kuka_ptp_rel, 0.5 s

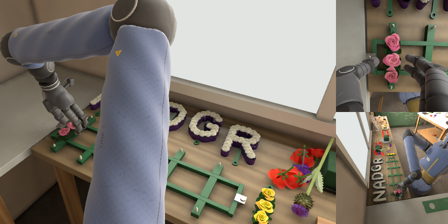R joints 127 -2 -116 89 -68 25 -72, 782 174 58, 20 -7 -98, -32 -95 1, 67, tips 0 -46 177, 15 44 178, -15 44 178. Torso joints 451. Base. Camera 59 -315 683, 80 14 -58, 19 -98 2

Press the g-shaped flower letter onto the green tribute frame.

PTP_REL {A1 3.86, A2 5.59, A3 -1.50, A4 1.36, A5 -0.79, A6 1.84, A7 -6.36}
GRIP(120.9)
SET_thumb({thumb_x 0.0, thumb_y -18.1, thumb_z 0.2})
SET_index({index_x 0.0, index_y 18.6, index_z 0.2})
SET_middle({middle_x 0.0, middle_y 18.7, middle_z 0.2})
